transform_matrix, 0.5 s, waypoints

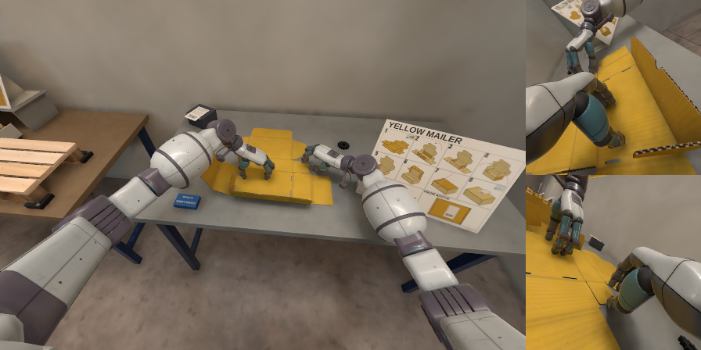R 809 -159 832, 37 40 -84, 58 60 55, 21, tips 18 36 153, 30 77 154, 6 78 154. L 732 70 823, 0 0 -100, -10 99 0, 73, tips 21 -10 153, 30 -103 155, 6 -105 154. Base. Head 3 49. Camera 152 5 1498, 66 4 -75, 6 -100 0
right matrix: -0.722 0.583 0.372 0.809 0.692 0.601 0.401 -0.159 0.010 0.547 -0.837 0.832; gripper: 0.021; thumb: 0.018 0.036 0.153; index: 0.030 0.077 0.154; middle: 0.006 0.078 0.154
left matrix: -0.995 -0.102 -0.001 0.732 -0.102 0.995 -0.004 0.070 0.001 -0.004 -1.000 0.823; gripper: 0.073; thumb: 0.021 -0.010 0.153; index: 0.030 -0.103 0.155; middle: 0.006 -0.105 0.154
base: 0.000 0.000 0.000
head: 0.060 0.859

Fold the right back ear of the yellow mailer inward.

right matrix: -0.723 0.584 0.370 0.813 0.691 0.598 0.406 -0.152 0.015 0.549 -0.836 0.838; gripper: 0.020; thumb: 0.026 0.037 0.154; index: 0.030 0.078 0.154; middle: 0.006 0.077 0.154
left matrix: -0.994 -0.105 -0.006 0.732 -0.106 0.994 0.033 0.071 0.002 0.034 -0.999 0.803; gripper: 0.081; thumb: 0.023 -0.010 0.153; index: 0.029 -0.114 0.154; middle: 0.006 -0.111 0.156
